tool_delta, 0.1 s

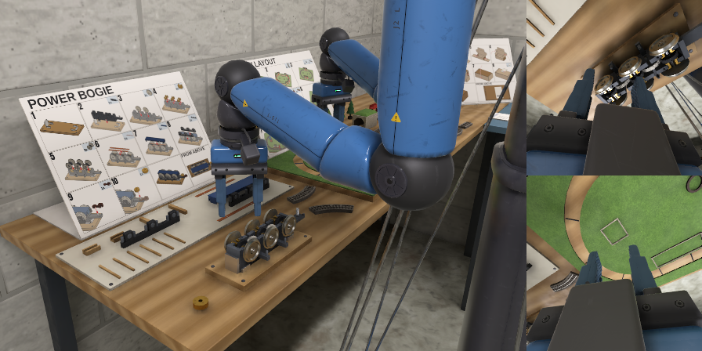R 181 343 1190, 0 100 0, 88 0 47, 40. L -41 361 738, -1 100 0, 100 1 6, 52. Base. Camera 460, 0 37 93, 100 0 0

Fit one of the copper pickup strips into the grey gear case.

R500500500 L521498500500500463467 B500500500
